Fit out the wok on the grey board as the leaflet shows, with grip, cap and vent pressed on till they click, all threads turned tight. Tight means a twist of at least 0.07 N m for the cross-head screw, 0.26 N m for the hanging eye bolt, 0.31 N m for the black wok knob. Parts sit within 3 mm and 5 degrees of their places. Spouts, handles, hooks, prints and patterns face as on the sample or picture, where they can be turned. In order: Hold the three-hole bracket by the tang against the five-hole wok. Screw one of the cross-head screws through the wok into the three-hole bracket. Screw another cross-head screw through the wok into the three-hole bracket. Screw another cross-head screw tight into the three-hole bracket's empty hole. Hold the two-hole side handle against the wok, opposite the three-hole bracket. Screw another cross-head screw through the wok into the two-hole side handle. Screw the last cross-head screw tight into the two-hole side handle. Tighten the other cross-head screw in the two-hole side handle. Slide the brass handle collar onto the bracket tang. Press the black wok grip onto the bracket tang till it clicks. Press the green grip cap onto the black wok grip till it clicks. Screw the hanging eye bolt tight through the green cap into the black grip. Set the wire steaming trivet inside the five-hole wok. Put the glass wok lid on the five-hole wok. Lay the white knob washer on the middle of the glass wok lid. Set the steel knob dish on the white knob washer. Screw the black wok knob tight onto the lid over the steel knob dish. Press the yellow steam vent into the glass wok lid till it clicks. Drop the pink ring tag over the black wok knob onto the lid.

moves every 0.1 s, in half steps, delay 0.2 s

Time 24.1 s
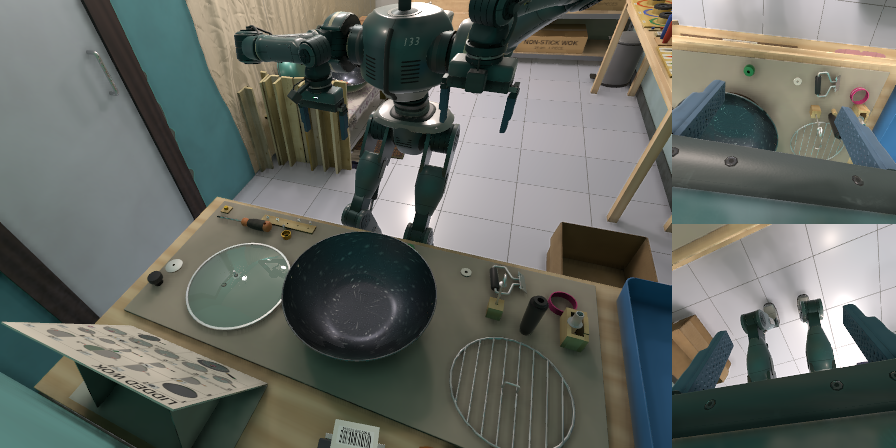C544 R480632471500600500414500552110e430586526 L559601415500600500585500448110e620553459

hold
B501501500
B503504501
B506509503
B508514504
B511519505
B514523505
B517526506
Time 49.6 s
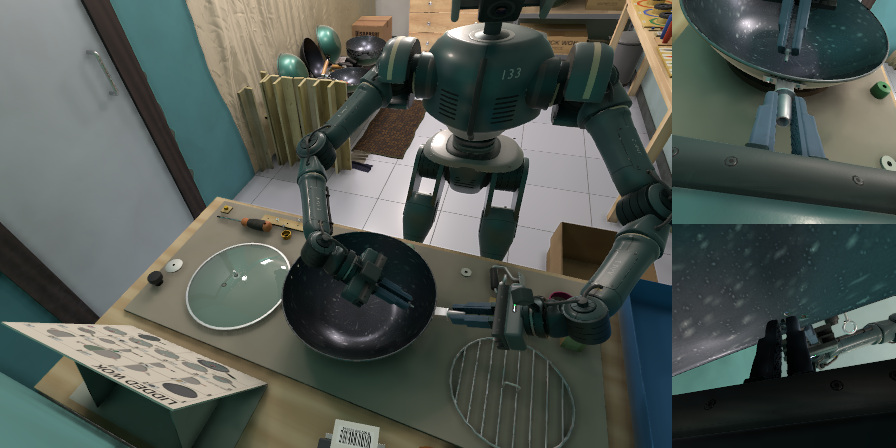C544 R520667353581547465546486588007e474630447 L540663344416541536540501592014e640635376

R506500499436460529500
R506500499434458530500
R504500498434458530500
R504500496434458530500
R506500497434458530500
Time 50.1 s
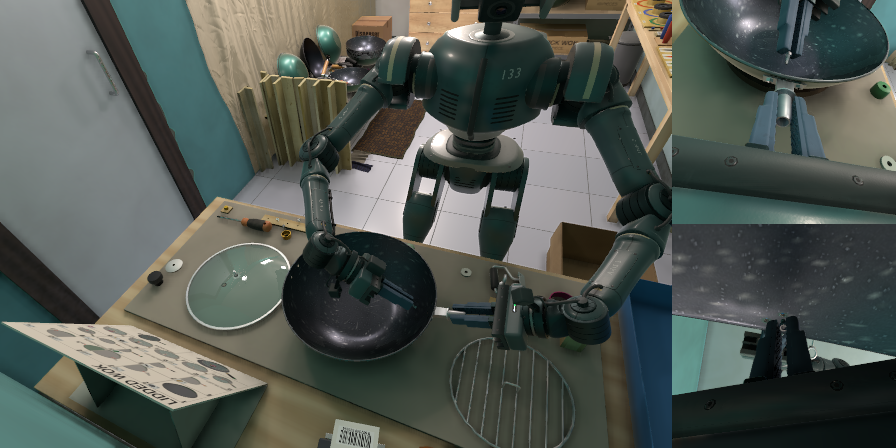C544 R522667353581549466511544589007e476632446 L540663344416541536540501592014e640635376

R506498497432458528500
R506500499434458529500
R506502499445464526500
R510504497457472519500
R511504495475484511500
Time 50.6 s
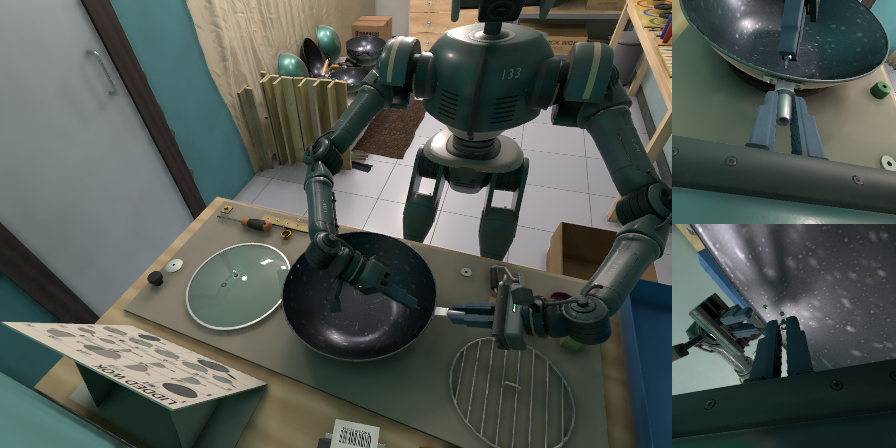C544 R523667352580550467466583545007e478634445 L540663344416541536540501592014e640635376

R508504497
R502502498
hold
hold
hold
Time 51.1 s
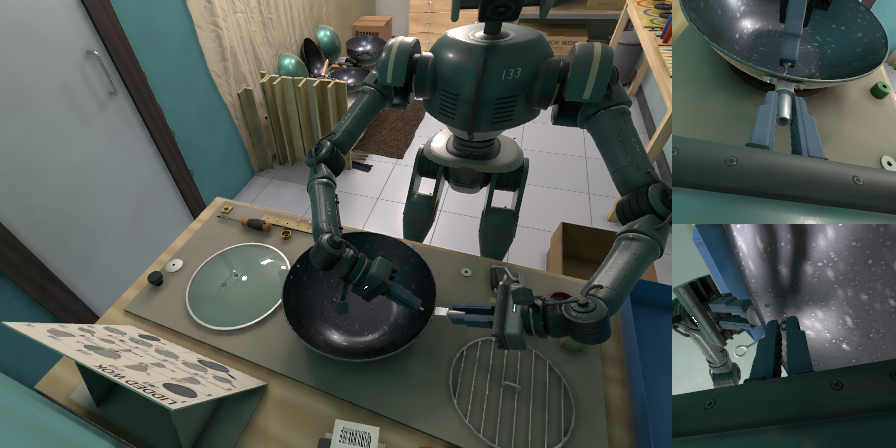C544 R525668351580551467457586528007e479635444 L540663344416541536540501592014e640635376

R502500498
R504500498
R506502499
R506504499
R506504497
R506504497
R506504497
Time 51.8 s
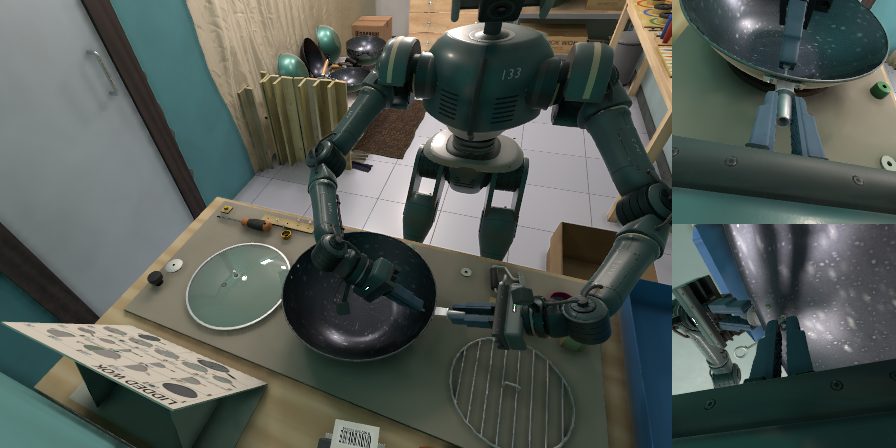C544 R526669351580551468457586528007e480635444 L540663344416541536540501592014e640635376

R508504497
R508504497
R506504497
R504504498
R502502498
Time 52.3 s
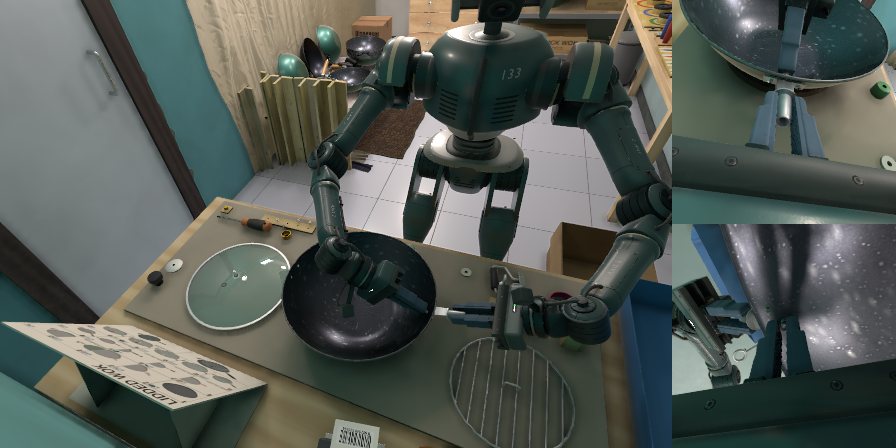C544 R528670350580551468457586528007e481636443 L540663344416541536540501592014e640635376

hold
hold
R502500498
R504502498502502498500
R504502498523514489500
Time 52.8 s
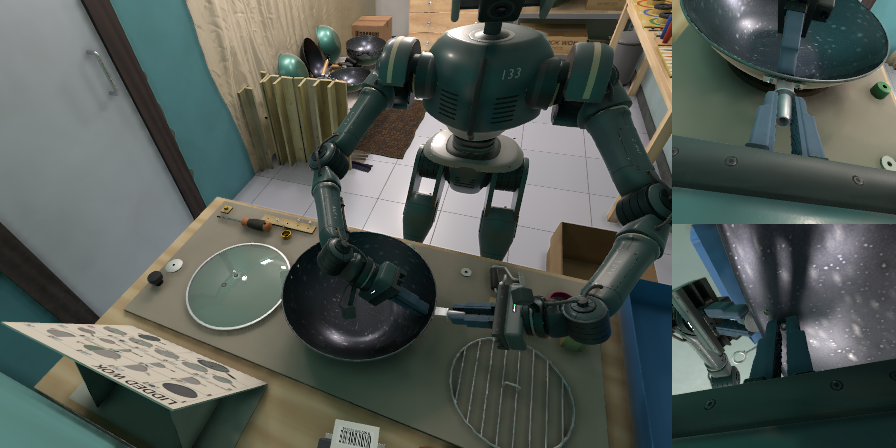C544 R529670350580551468457586528007e482636442 L540663344416541536540501592014e640635376

R502500498547528479500
R502500498568540470500e499488494
R502500500581546463500 L498498502
R502500500585550462500
R502500500587550462500
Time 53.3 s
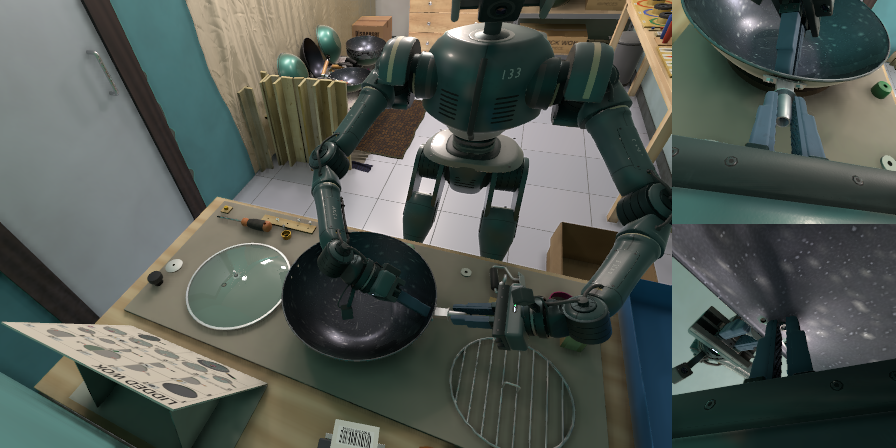C544 R529670349581549468482573566007e482635441 L540663343416541536540501592014e640635376

R502500500587550462500
R502500500587550462500
R502500498587552462500
R502500498589552462500
R502500500587550462500
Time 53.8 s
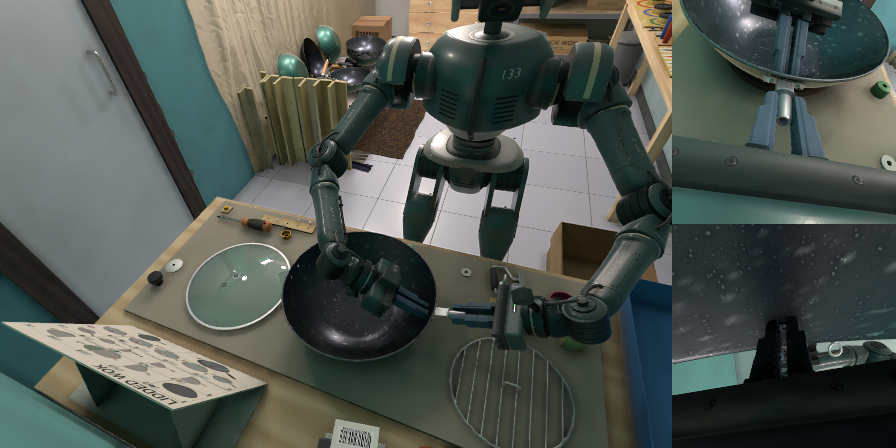C544 R529670349583546468536500593007e481633441 L540663344416541536540501592014e640635376

R502500500587550462500e490486501
R502500500587550462500
R502500498587552460500
R502500498587552460500
R502500498587550462500
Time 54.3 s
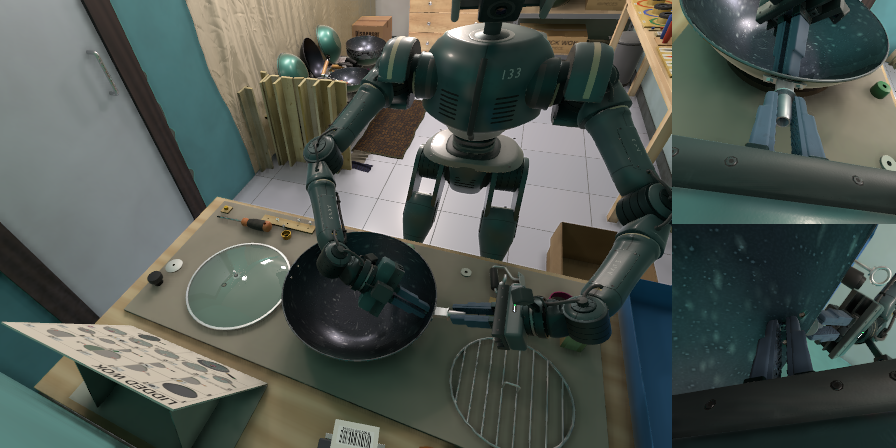C544 R529670349583544465556426537007e479630442 L540663344416541536540501592014e640635376

R502500500587550462500
R502500500587550462500
R502500500589550460500
R502500498589550460500
R504500498587550462500e497466492
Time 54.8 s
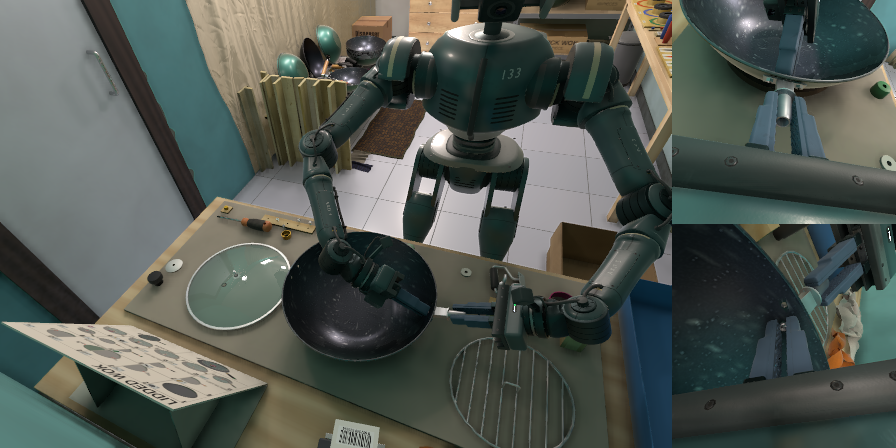C544 R529670349581545461522417449007e476626443 L540663344416541536540501592014e640635376

R504498498587550462500
R502498498587550462500
R502500498587550462500
R504500498587550462500
R504500498587550460500
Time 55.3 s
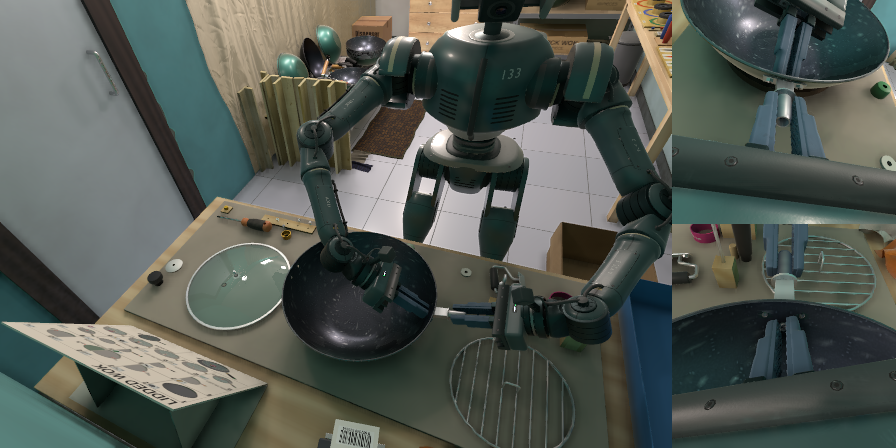C544 R529671349579548462466482408007e475619441 L540663343416541536540501592014e640635376

R502498498587550460500
R502498498585550462500
R502498498576544467500
R502498498562534473500
R502500498534520484500
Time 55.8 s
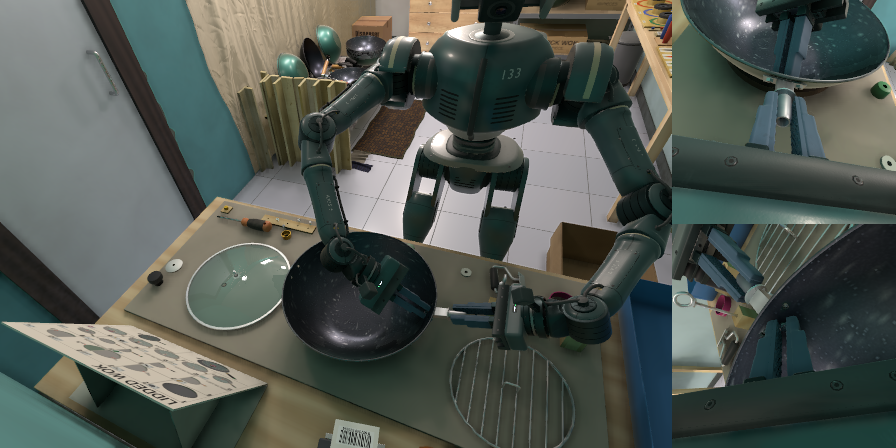C544 R529671349579550464438561451007e477612438 L540663343416541536540501592014e640635376

hold
hold
R502498498500500500508
hold
hold
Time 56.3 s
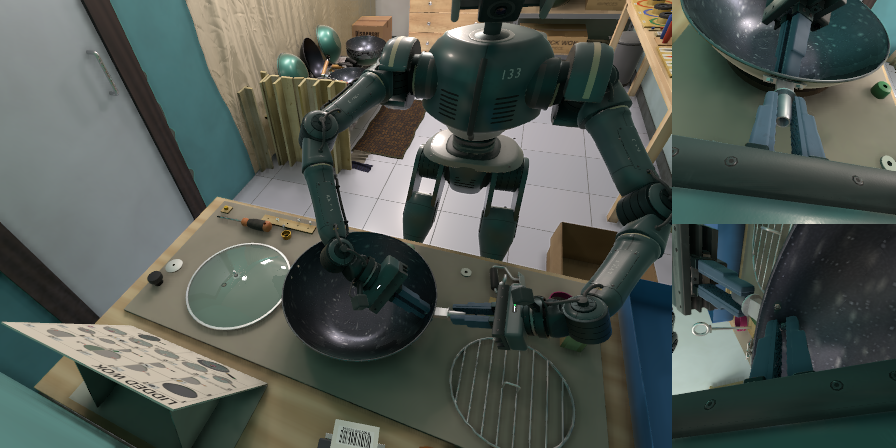C544 R529671350579551465440576474007e478610436 L540663343416541536540501592014e640635376

hold
R500502500496496502500
R500502500479482512500
R498504502459466521500
R498504500440454531500
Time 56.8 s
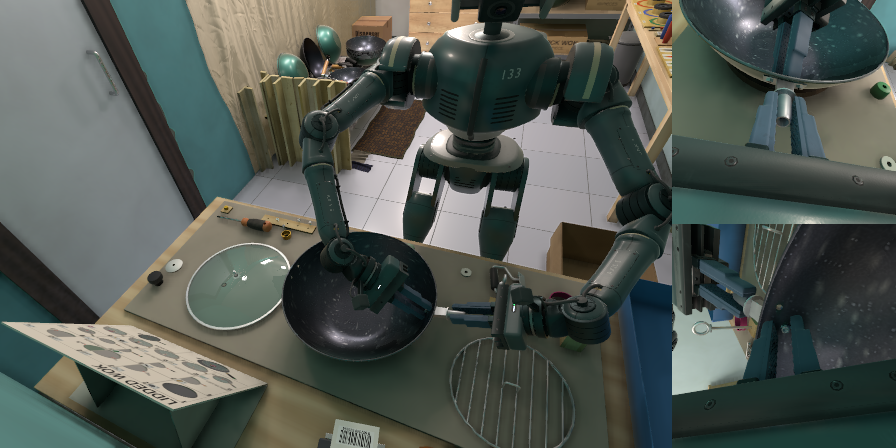C544 R529671349579551466440574470015e478610436 L540663344416541536540501592014e640635376

R498504500429448540500
R498504500424446543500
R498504500422446545500
R498504500422448545500
R498500498420450545500
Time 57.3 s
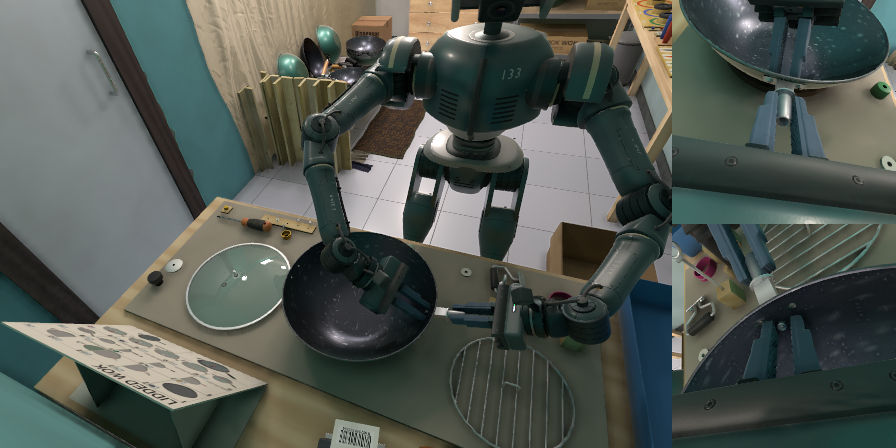C544 R529672350576557469451519415015e479612436 L540663344416541536540501592014e640635376

R498500496418452543500
R498500496417452539500
R498500496417452537500
R500500496417452537500
R500500496415452536500
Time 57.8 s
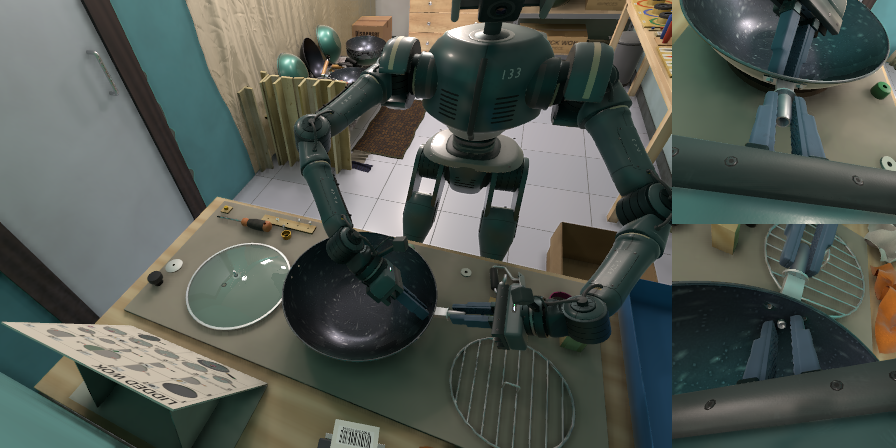C544 R528671349570558458500441419015e474615441 L540663344416541536540501592014e640635376

R502500496415452536500e498546520
R502498496415452536500
R502498496415452536500
R504498498415452536500
R504496500415452536500
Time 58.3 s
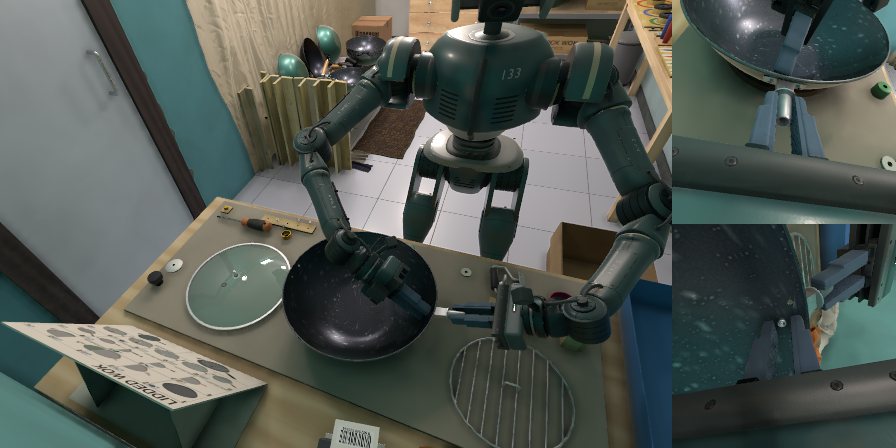C544 R529670348574545450548412492015e472626447 L540663344416541536540501592014e640635376

R506496501415452536500
R506496501415450536500 L500500502
R506496503415450536500
R505498505415452536500
R505500505413452536500
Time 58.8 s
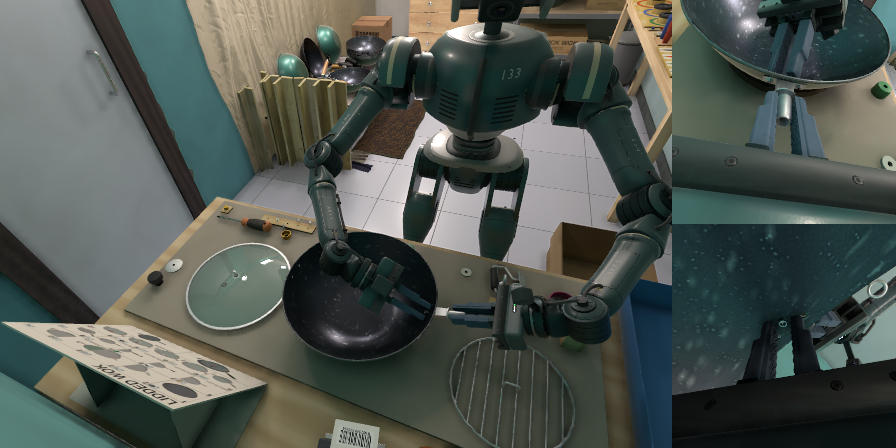C544 R529669348583534455556457571015e478638447 L540663343416541536540501592014e640635376

R504500504413450536500
R502500504415450536500
R501500506415452536500
R497506506415452538500
R498512504417454539500
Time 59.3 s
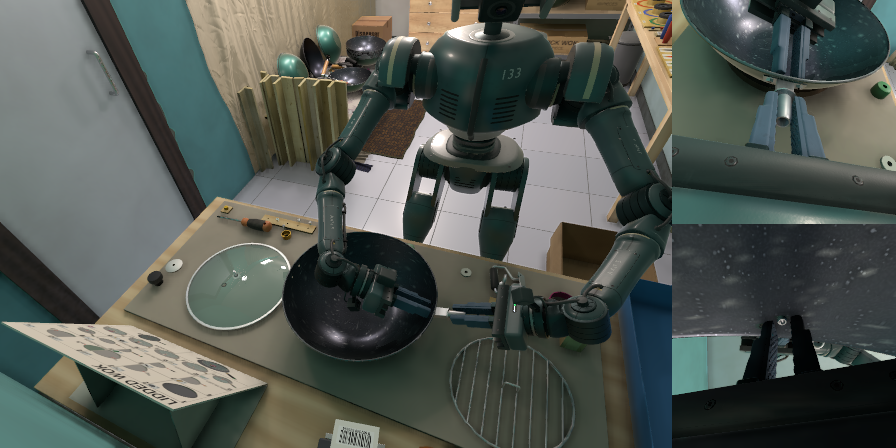C544 R531668350590532470516539591015e486639441 L540663344416541536540501592014e640635376

R502506500428458532500
R502506500443466525500
R500506498466482516500
R500504498485494506500
hold
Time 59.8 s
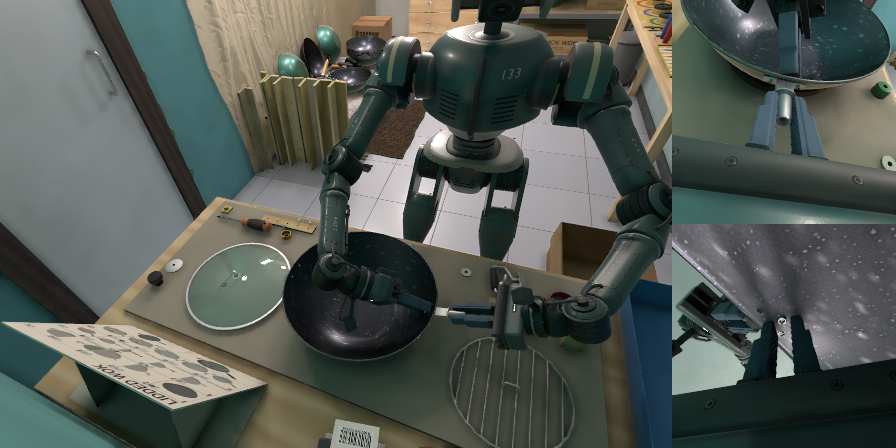C544 R530670351589541480472583547015e490636435 L540663343416541536540501592014e640635376

hold
R500502496500502500496
R501502494
R502500496500502500497
R502500496504504498500
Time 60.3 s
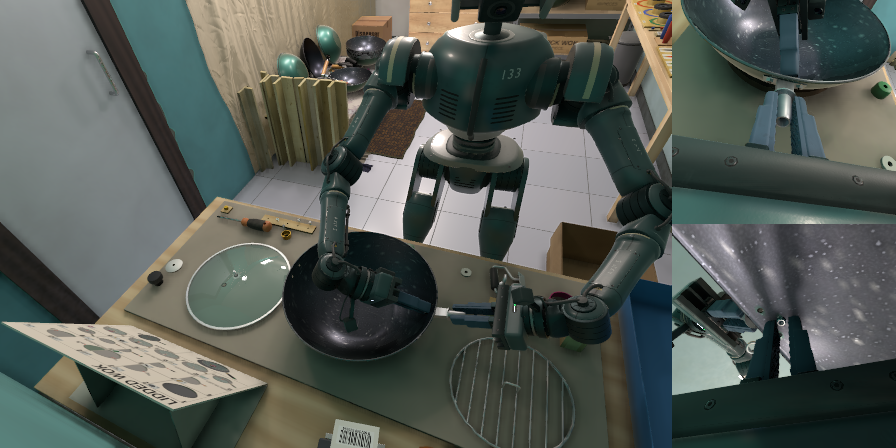C544 R530670351589542480470585544011e490635435 L540663343416541536540501592014e640635376

R502500496525514491497
R502500496549528480500
R503498494568542470500
R503498494581548465500
R501498494589552462500e475512525
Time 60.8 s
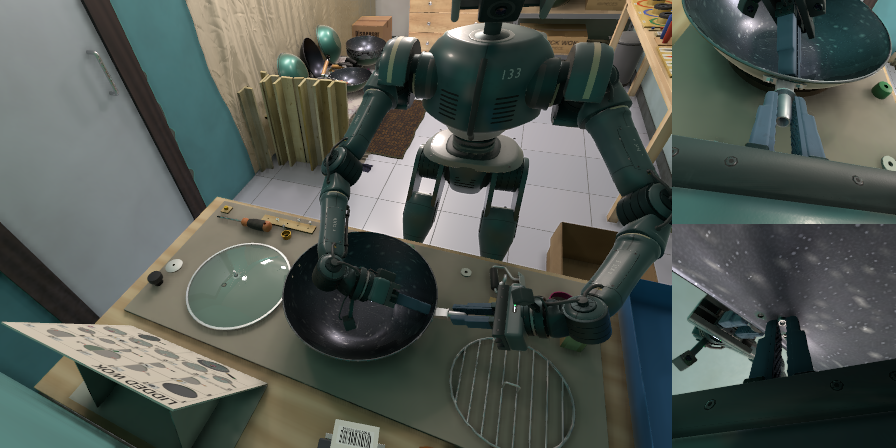C544 R530670350590538477486574566007e490636436 L540663343416541536540501592014e640635376

R501500494591552460500
R499500494589552462500
R499502494589552462500
R499502494589552462500
R499504494589552462500
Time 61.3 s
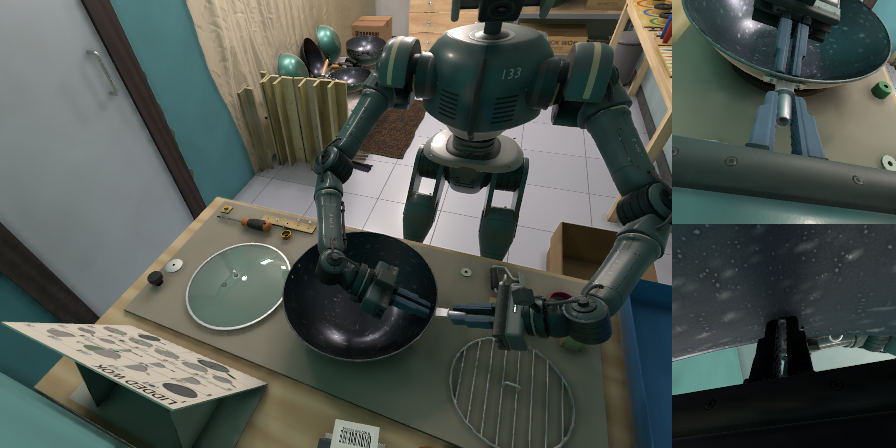C544 R530669349587531463539501592007e484639443 L540663343416541536540501592014e640635376

R496504496587550462500
R496508496587550462500
R498508498589552462500e474460501
R498510498591552460500e476448497
R498508500589550460500
